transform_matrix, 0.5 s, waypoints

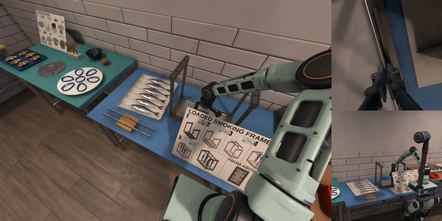R 469 178 39, 1 1 -100, -100 1 -1, 2. Base. Head 27 53. Camera -14 169 732, 54 28 -79, 45 -89 0
matrix: -0.009 -1.000 0.005 0.469 -1.000 0.009 0.006 0.178 -0.006 -0.005 -1.000 0.039; gripper: 0.002
base: 0.000 0.000 0.000
head: 0.470 0.918

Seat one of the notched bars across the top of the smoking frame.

matrix: -0.017 -1.000 0.002 0.469 -1.000 0.018 0.006 0.179 -0.006 -0.001 -1.000 0.038; gripper: 0.027
